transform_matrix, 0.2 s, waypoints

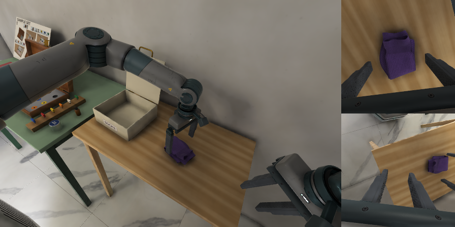R 475 -301 981, 14 32 -94, 33 88 35, 49. L 598 -14 853, 0 0 -100, -98 21 0, 128. Base. Camera 193 -191 1405, 64 38 -67, 57 -82 8
right matrix: -0.935 0.326 0.138 0.475 0.353 0.880 0.318 -0.301 -0.017 0.346 -0.938 0.981; gripper: 0.049
left matrix: -0.211 -0.977 -0.003 0.598 -0.977 0.211 -0.001 -0.014 0.001 0.002 -1.000 0.853; gripper: 0.128
base: 0.000 0.000 0.000

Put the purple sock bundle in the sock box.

right matrix: -0.935 0.327 0.134 0.475 0.353 0.881 0.314 -0.301 -0.015 0.341 -0.940 0.981
left matrix: -0.216 -0.976 0.003 0.601 -0.976 0.216 0.002 -0.016 -0.002 -0.002 -1.000 0.808
base: 0.000 -0.001 0.000
